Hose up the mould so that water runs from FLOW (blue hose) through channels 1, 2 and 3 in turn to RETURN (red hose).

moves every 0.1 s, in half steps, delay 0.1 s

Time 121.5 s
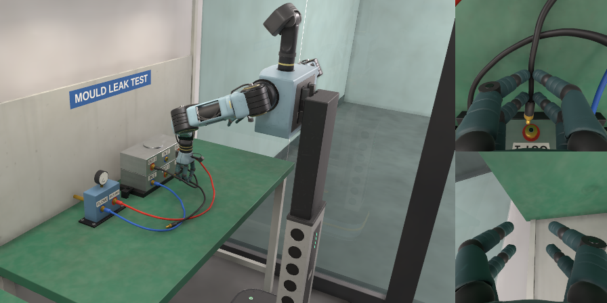C523 R522689810456577546433505426045t519469631i519531631m481530631r481469631e614612789 L471726703500600500455500411003t519509633i519491632m481489632r481510632e474635635

hold
hold
hold
hold
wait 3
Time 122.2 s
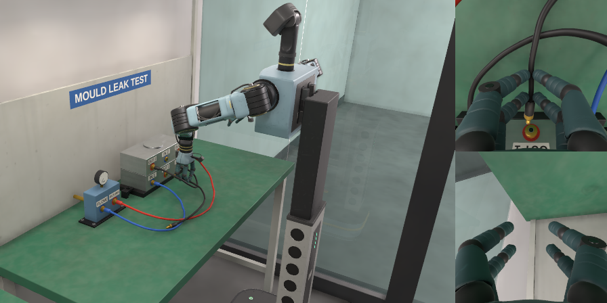C523 R522689810456577546433505426045t519469631i519531631m481530631r481469631e614612789 L471726703500600500455500411003t519509633i519491632m481489632r481510632e474635635

L496498498499496498500
L491496501496494495500
L488496504497492492500
L485496506497490492500
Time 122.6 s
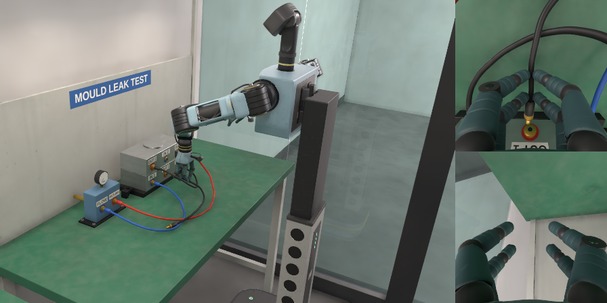C523 R522689810456577546433505426045t519469631i519531631m481530631r481469631e614612789 L470726703502600499457500410003t519509633i519491632m481489632r481510632e475635636

L485496506497490492500
L485496506497490492500
L485496506498492494500
L486498505
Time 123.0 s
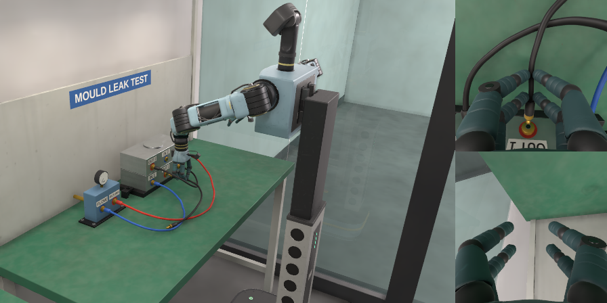C523 R522689810456577546433505426045t519469631i519531631m481530631r481469631e614612789 L467726705506600498462500407003t519509633i519491632m481489632r481510632e476636638

L486498505
L486498505
L488498504501500504500
L490498503503500508500
